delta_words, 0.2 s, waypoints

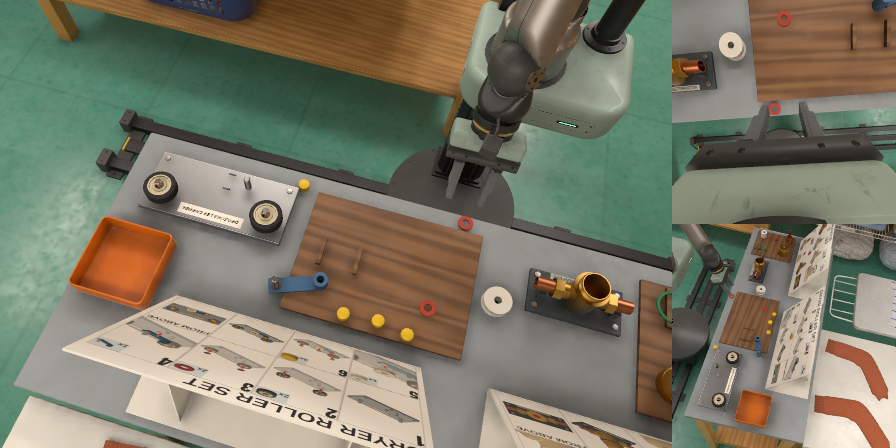R 242 743 416, -11 92 -38, -96 0 27, 42. Camera 843, 3 90 43, 100 -3 0

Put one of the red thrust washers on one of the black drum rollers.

R right 22 down 28 away 1 ccw 2
